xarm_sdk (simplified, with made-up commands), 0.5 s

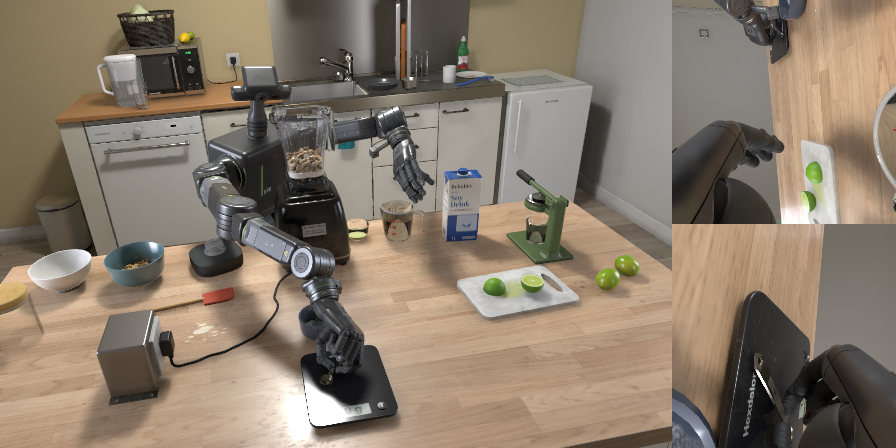R 749 -581 923, 8 -67 -73, 99 12 0, 0, tips 18 35 107, 19 53 108, 6 44 63, -10 43 56, -22 42 51. L 656 -20 1074, 72 9 -69, -12 99 0, 96, tips 15 12 123, 22 -105 124, 4 -106 125, -13 -107 122, -28 -105 102. Camera 1214 -1174 1628, -53 72 -45, 82 57 -5
right.set_servo_cartesian([748.7, -581.0, 923.0, 179.8, 42.7, 96.7])
right.set_gripper_position(0)
right.move_thumb(17.9, 34.6, 106.6)
right.move_index(18.9, 53.4, 108.2)
right.move_middle(6.5, 44.5, 63.4)
right.move_ring(-9.9, 43.1, 56.4)
right.move_little(-21.7, 41.7, 51.3)
left.set_servo_cartesian([655.5, -20.5, 1073.9, 179.8, 46.6, -173.2])
left.set_gripper_position(850)
left.move_thumb(15.2, 11.9, 122.8)
left.move_index(21.5, -105.2, 124.3)
left.move_middle(3.8, -106.2, 125.4)
left.move_ring(-12.6, -106.7, 121.7)
left.move_little(-28.2, -104.5, 102.1)

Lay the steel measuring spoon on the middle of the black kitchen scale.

right.set_servo_cartesian([749.2, -581.3, 920.1, 179.8, 42.7, 96.6])
right.move_thumb(18.7, 38.4, 104.9)
right.move_index(19.8, 49.2, 105.8)
right.move_middle(6.5, 44.4, 64.6)
right.move_ring(-10.0, 42.4, 57.2)
right.move_little(-21.6, 40.9, 52.2)
left.set_servo_cartesian([655.7, -20.4, 1073.8, 179.9, 46.6, -173.1])
left.move_thumb(15.3, 11.7, 123.2)
left.move_index(21.5, -105.4, 124.3)
left.move_middle(3.9, -106.3, 125.4)
left.move_ring(-12.5, -106.3, 121.8)
left.move_little(-28.1, -104.6, 102.1)
